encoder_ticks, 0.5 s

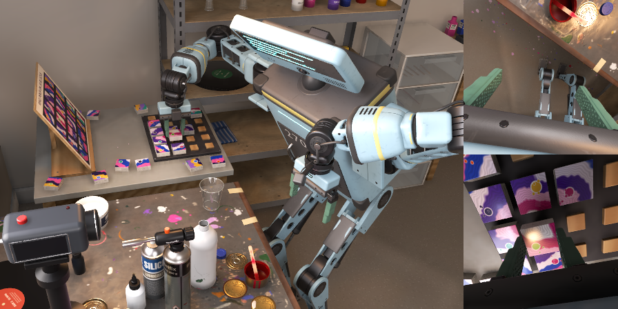R joints 115 102 -93 131 -95 83 139, 311 -463 56, 0 -1 -100, -94 35 0, 45. L joints 11 135 39 140 127 -65 65, 324 218 212, 0 -2 -100, 0 -100 2, 110. Torso joints 352. Base. Camera 1082 816 1026, -52 -63 -58, -80 60 5
3361,3214,986,3543,964,2991,3634,45,2168,3586,2497,3636,3496,1308,2788,110,352,0,0,2048

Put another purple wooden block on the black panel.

3339,3212,965,3538,940,2957,3635,33,2168,3586,2497,3636,3496,1308,2788,110,352,0,0,2048
